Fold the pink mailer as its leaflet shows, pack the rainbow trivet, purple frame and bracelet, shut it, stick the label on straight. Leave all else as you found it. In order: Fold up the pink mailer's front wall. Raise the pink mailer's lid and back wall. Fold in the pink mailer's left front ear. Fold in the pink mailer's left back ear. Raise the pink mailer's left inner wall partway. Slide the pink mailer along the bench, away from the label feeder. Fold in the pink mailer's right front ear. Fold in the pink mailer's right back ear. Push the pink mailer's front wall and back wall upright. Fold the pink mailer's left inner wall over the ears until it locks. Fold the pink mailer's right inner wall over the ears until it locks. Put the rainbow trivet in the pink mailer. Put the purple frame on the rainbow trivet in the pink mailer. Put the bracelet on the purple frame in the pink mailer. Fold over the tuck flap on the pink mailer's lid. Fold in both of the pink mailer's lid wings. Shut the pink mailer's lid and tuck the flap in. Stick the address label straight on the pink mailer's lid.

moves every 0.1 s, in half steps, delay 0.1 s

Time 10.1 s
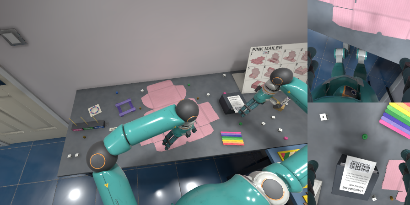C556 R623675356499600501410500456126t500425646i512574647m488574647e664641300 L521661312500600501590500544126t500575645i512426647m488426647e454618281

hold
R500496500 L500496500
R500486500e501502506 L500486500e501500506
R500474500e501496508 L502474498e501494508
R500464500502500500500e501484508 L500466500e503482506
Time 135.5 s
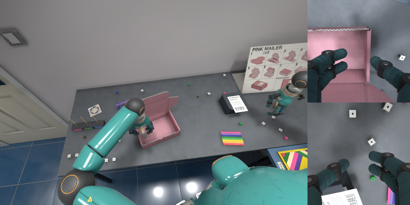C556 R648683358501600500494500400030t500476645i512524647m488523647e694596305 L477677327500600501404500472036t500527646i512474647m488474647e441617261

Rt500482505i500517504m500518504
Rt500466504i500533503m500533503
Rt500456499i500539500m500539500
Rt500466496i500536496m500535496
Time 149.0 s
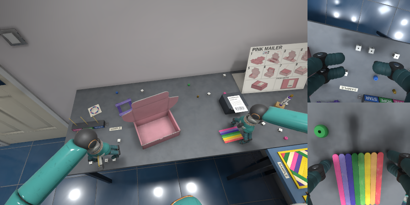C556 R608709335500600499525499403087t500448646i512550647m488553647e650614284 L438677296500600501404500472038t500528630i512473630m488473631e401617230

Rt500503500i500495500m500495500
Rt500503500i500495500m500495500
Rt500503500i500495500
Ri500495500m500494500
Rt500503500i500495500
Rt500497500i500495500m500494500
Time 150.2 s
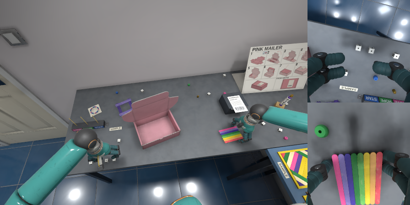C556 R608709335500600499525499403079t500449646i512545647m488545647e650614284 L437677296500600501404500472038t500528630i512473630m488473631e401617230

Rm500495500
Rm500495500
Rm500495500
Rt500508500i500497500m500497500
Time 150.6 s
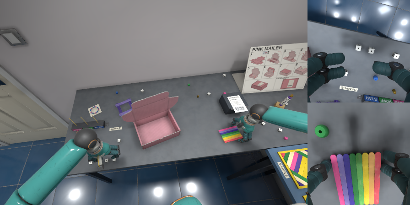C556 R608709335500600499525499403078t500448646i512545647m488542646e650614284 L437677296500600501404500472038t500528630i512473630m488473631e401617230

Rt500517499i500490499m500491499
Rt500524497i500484498m500485498
Rt500523497i500483498m500482497
Rt500523497i500483498m500479497
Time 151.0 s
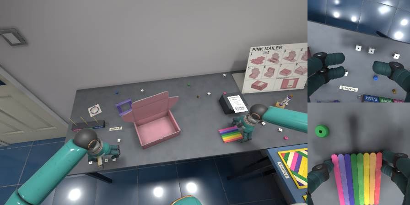C556 R608709335500600499525500403072t500453645i512543646m488542646e650614284 L438677296500600501404500472038t500528630i512473630m488473631e401617230

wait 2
R500492500
R500476500
R500440500
R494412500500502500500
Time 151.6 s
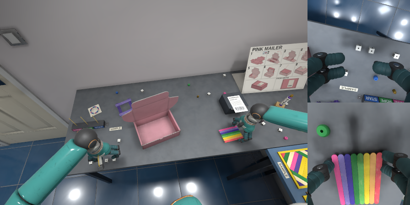C556 R608705335500600500525500403072t500453645i512542646m488542646e651611283 L438677297500600501404500472038t500528630i512473630m488473631e401617230

R468408499500510500500
R443426498500520500500
R416458500500530500500e476508534
R399484500499538502500
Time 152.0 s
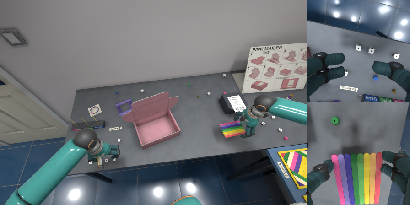C556 R602689335500600500517500402072t500453645i512542646m488542646e651607282 L438677296500600501404500472038t500528630i512473630m488473631e401617230

R393496500499542502500
R393496500500542500500
R392500497500540500500
R394500498499540502500
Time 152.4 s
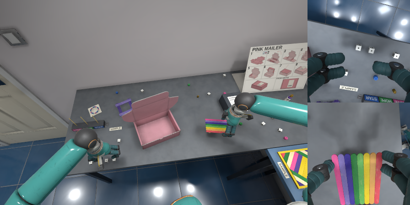C556 R580686335500600500488500401072t500453645i512542646m488542646e642614294 L438677297500600501404500472038t500528630i512473630m488473631e401617231

R394500498499542502500
R393498500500540500500e421524551
R392500497500540500500
R394498498502540501500
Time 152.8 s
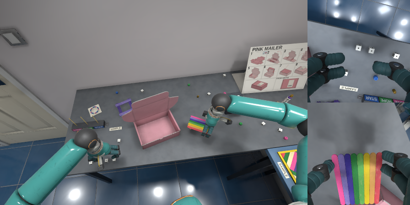C556 R557686334500600500459500409072t500453645i512542646m488542646e626621306 L438677297500600501404500472038t500528630i512473630m488473631e401617231

R394500498499540502500
R393498500499542502500
R394498498502540501500
R394498498502540501500
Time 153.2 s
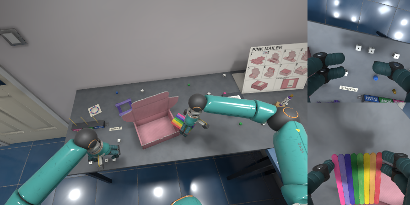C556 R530685334500600500431500428072t500453645i512542646m488542646e601627315 L438677297500600501404500472038t500528630i512473630m488473631e401617231

R394498498500540500500
R393500500499540502500
R393498500501540503500e396498499
R402498499502538501500e402492493
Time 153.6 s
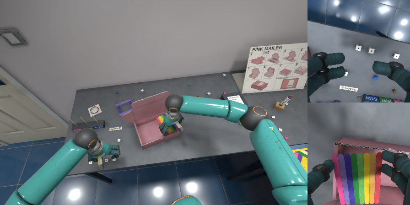C556 R510685333500600500414500448072t500453645i512542646m488542646e584628316 L438677297500600501404500472038t500528630i512473630m488473631e401617230

R441498499502524501500
R481500499
hold
hold
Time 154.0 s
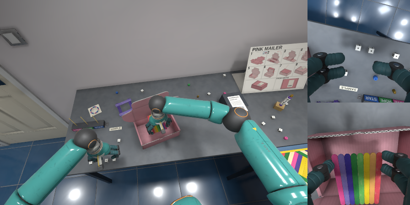C556 R496685333500600500406500465072t500453645i512542646m488542646e570627315 L437677297500600501404500472038t500528630i512473630m488473631e401617231

hold
hold
R500542500
R502582501
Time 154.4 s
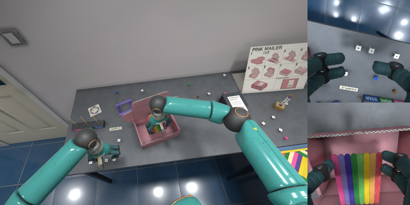C556 R496685333499600501406500465072t500453645i512542646m488542646e570629315 L437677297500600501404500472038t500528630i512473630m488473631e401617230

R503596499
R500582500
R500560500
R500534500t500517498i500487499m500484498
